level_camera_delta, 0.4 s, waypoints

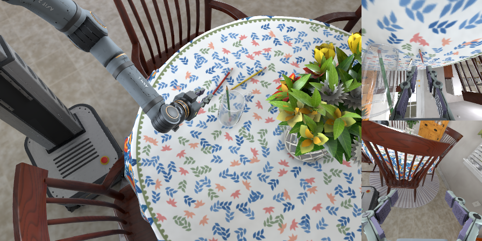R -539 734 -225, 85 48 21, 37 -26 -89, 106. L 54 928 469, 52 59 62, -77 1 64, 22. Camera 997, -3 93 38, 100 3 0

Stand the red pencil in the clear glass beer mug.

R500500500500500500500 L515551523501500500510
